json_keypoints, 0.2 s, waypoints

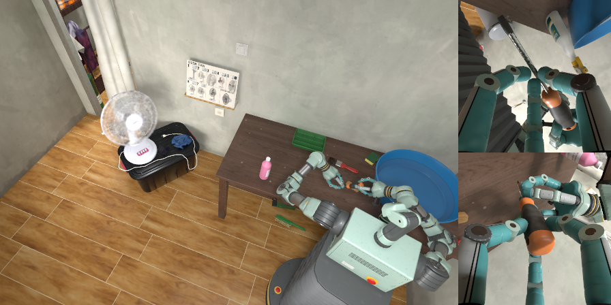R 456 117 294, 15 78 -61, 16 59 79, 25, tips 0 -18 145, 19 12 146, -18 12 146. L 462 195 211, 2 -84 -54, 100 -2 6, 8, tips 0 13 147, 12 -7 147, -8 -5 148. Base. Camera -671 314 1614, 53 32 -79, 57 -82 4
{"right": {"points": [437.8, 23.9, 367.4, 452.1, 104.1, 276.4, 459.3, 130.8, 312.4], "thumb": [0.0, -17.8, 144.9], "index": [19.4, 12.2, 145.9], "middle": [-18.0, 11.6, 146.1]}, "left": {"points": [459.8, 295.6, 275.8, 476.0, 194.7, 211.4, 448.1, 195.1, 209.8], "thumb": [0.0, 13.2, 146.7], "index": [11.5, -6.9, 146.7], "middle": [-7.8, -5.2, 147.8]}, "base": [0.0, 0.0, 0.000]}

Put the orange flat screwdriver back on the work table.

{"right": {"points": [437.6, 23.8, 367.9, 453.0, 108.6, 283.0, 457.8, 126.5, 307.2], "thumb": [2.0, 1.7, 134.4], "index": [-23.6, -5.8, 110.8], "middle": [24.0, -3.4, 113.1]}, "left": {"points": [460.4, 295.8, 275.3, 472.6, 195.0, 210.6, 452.7, 195.3, 209.5], "thumb": [0.0, -4.8, 136.7], "index": [-10.5, 6.1, 131.7], "middle": [14.2, 7.8, 130.8]}}
